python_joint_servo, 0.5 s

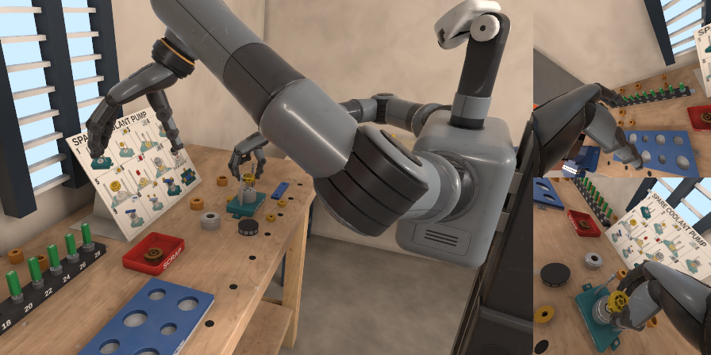R joints 63 65 -62 114 69 -55 29, 599 -97 109, 0 1 -100, 79 62 0, 39, tips 16 17 124, 26 72 124, 6 72 125, -14 43 56. L joints 95 104 -64 94 -98 94 -132, 516 415 373, 0 0 -100, -79 -61 0, 96, tips 17 13 122, 29 -106 123, 6 -107 125, -18 -107 121. Torso joints 683. Base. Camera 68 860 588, 40 -82 -41, -89 -45 5
right.servo_j([1.107, 1.136, -1.086, 1.993, 1.198, -0.956, 0.501])
right.gripper.move(0.039)
right.move_thumb(0.016, 0.017, 0.124)
right.move_index(0.026, 0.072, 0.124)
right.move_middle(0.006, 0.072, 0.125)
right.move_ring(-0.014, 0.043, 0.056)
left.servo_j([1.654, 1.808, -1.109, 1.641, -1.706, 1.635, -2.312])
left.gripper.move(0.096)
left.move_thumb(0.017, 0.013, 0.122)
left.move_index(0.029, -0.106, 0.123)
left.move_middle(0.006, -0.107, 0.125)
left.move_ring(-0.018, -0.107, 0.121)
torso.move(0.683)
base.move(0.000, 0.000, 0.000)

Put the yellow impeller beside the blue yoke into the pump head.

right.servo_j([1.094, 1.127, -1.093, 1.987, 1.178, -0.943, 0.504])
right.gripper.move(0.024)
right.move_thumb(0.017, 0.027, 0.122)
right.move_index(0.026, 0.067, 0.124)
right.move_middle(0.006, 0.067, 0.123)
right.move_ring(-0.013, 0.042, 0.057)
